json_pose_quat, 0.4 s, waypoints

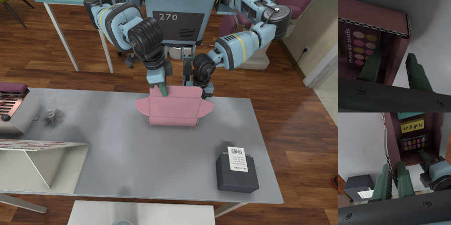R 632 -49 244, 1 26 -97, -100 -1 -1, 10. L 549 94 63, 21 -1 -98, -1 100 -1, 39. Base. Camera 1061 -42 693, -60 2 -80, -3 100 4
{"right": {"position": [0.632, -0.049, 0.244], "rotation": [0.095, -0.703, 0.699, 0.091], "gripper": 0.010}, "left": {"position": [0.549, 0.094, 0.063], "rotation": [0.105, -0.007, 0.994, -0.006], "gripper": 0.039}, "base": [0.000, 0.000, 0.000]}

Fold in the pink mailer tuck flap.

{"right": {"position": [0.631, -0.047, 0.242], "rotation": [0.096, -0.703, 0.699, 0.091], "gripper": 0.000}, "left": {"position": [0.548, 0.094, 0.061], "rotation": [0.104, -0.008, 0.995, -0.002], "gripper": 0.000}}
